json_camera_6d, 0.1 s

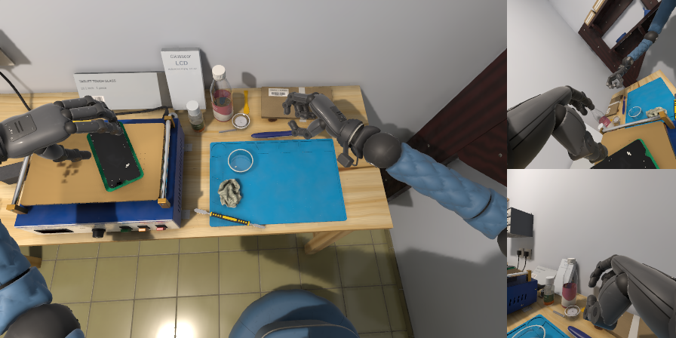R 80 -120 694, -76 7 65, -22 -96 -15, 5, tips 17 32 107, 25 62 109, 6 44 75, -13 40 66. L -287 -52 544, 37 6 93, -76 60 26, 70, tips 16 -4 124, 27 -90 125, 6 -90 125, -16 -90 121. Camera 728, 3 -39 -92
{"right": {"position": [0.080, -0.120, 0.694], "rotation": [-0.612, 0.256, -0.748, -0.219, -0.964, -0.150], "gripper": 0.005, "thumb": [0.017, 0.032, 0.107], "index": [0.025, 0.062, 0.109], "middle": [0.006, 0.044, 0.075], "ring": [-0.013, 0.040, 0.066]}, "left": {"position": [-0.287, -0.052, 0.544], "rotation": [0.539, 0.799, -0.267, -0.757, 0.598, 0.264], "gripper": 0.070, "thumb": [0.016, -0.004, 0.124], "index": [0.027, -0.090, 0.125], "middle": [0.006, -0.090, 0.125], "ring": [-0.016, -0.090, 0.121]}}

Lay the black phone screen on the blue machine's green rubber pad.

{"done": true}
